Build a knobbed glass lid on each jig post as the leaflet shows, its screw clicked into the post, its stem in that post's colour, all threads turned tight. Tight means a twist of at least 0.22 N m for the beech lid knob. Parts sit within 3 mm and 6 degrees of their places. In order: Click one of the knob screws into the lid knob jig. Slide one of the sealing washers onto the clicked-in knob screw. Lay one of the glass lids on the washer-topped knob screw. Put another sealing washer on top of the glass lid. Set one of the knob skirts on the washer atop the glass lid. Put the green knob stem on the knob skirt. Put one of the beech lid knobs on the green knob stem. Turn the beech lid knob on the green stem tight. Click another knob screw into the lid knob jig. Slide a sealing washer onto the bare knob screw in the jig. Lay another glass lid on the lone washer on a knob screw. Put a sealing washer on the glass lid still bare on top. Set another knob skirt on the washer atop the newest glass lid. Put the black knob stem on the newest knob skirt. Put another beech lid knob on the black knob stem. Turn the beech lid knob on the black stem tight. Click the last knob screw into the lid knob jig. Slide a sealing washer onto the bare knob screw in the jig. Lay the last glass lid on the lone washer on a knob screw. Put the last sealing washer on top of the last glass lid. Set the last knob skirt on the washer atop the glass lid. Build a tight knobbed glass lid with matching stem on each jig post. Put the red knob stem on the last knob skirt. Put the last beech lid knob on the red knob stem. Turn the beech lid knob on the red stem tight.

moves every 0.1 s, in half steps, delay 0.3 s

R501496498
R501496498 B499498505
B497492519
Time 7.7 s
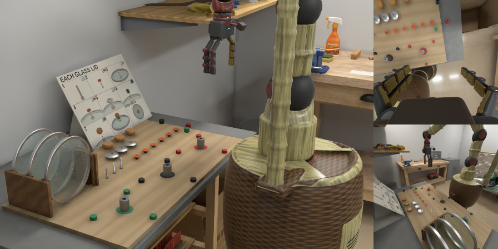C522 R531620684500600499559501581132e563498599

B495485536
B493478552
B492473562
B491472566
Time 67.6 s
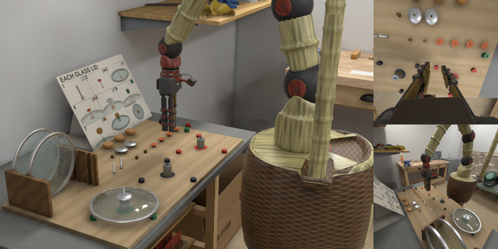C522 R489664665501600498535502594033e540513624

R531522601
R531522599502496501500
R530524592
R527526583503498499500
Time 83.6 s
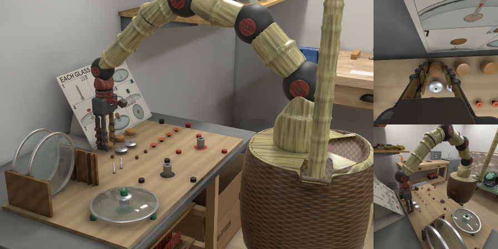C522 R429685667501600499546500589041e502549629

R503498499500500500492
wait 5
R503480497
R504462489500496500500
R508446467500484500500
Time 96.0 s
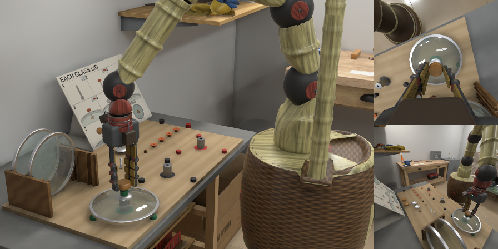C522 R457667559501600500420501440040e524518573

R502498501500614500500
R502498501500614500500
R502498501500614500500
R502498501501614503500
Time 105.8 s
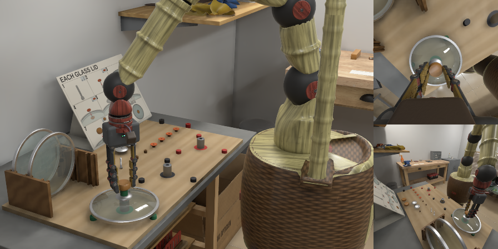C522 R457668559501600500593499537040e525519573

R501496503499614502500
R502496501500614500500
R502496501500606500510
R502496501500568500509
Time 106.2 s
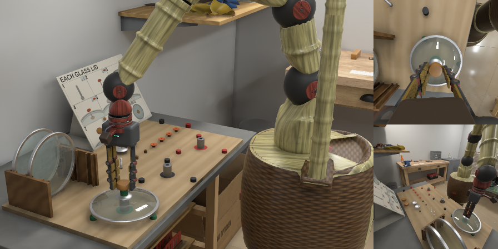C522 R457668559501600500590499457040e525519573

R504496501500526500500
hold
hold
hold
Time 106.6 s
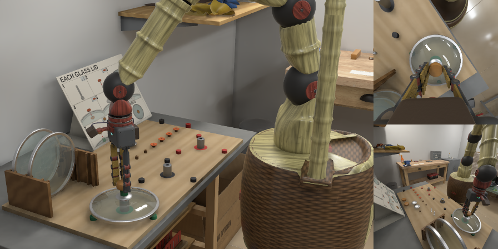C522 R457668559501600500541500409040e525519573

hold
hold
R501496503500454500500
R501496503500408500500
R502496501500386500500
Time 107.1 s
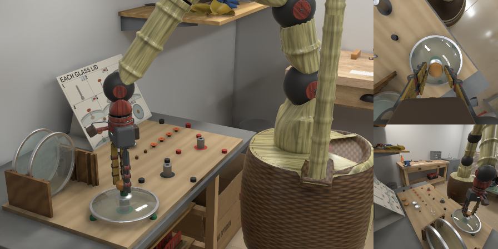C522 R457668559501600500539500408049e525519573

R504498501500384500500
R504496501500384500500
R502496501500386500500
R502496501498386499500
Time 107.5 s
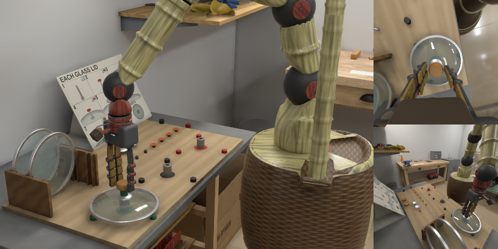C522 R457668559501600500580499441049e525519573

R502498501498386499500
R501496503500386500500
R504496501500386500500
R504496501500384500500
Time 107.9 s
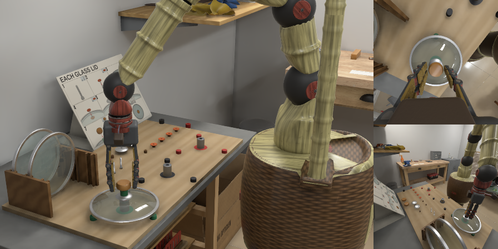C522 R457668559501600500598499520049e525519573

R504498501500384500500
R501496503500386500500
R502496501500386500500
R502496501498386499500
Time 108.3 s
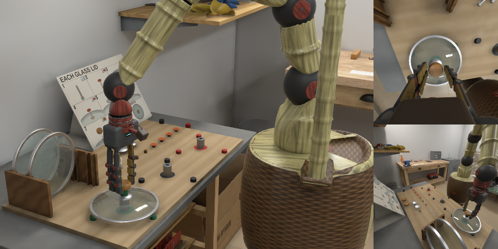C522 R457668559501600500541499591049e525519573

R502496501500384500500
R501496503500384500500
R504496501500386500500
R504498501500386500500
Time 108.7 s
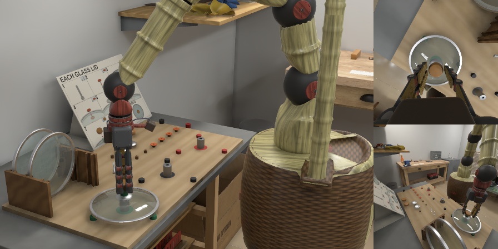C522 R457668559501600500470500595049e525519573

R502498501500386500500
R502496501500386500500
R502496501500386500500
R504496501500384500500
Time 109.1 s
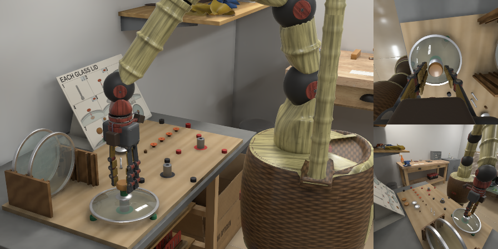C522 R457668559501600500409501542049e525519573

R504496501500384500500
R502496501500386500500
R502496501498386499500
R502498501498386499500
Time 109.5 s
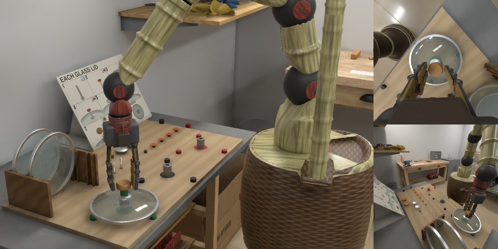C522 R457668559501600500413501451049e525519573

R503498503500392500500
R504496501500430500500
hold
hold
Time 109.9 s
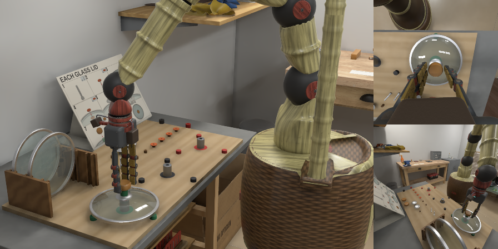C522 R457668559501600500468500405049e525519573

R502498501500502500485
hold
hold
R503496503
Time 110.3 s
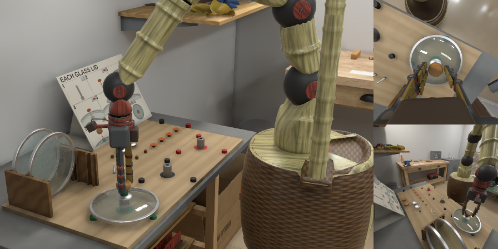C522 R457668559501600500498500400049e525519573

hold
hold
hold
R504496501499500502493
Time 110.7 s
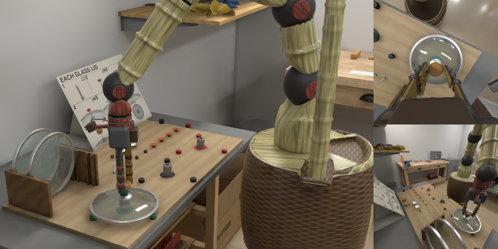C522 R457668559501600500498500400040e525519573

R504496501499500502504
hold
hold
R502498501500506500500
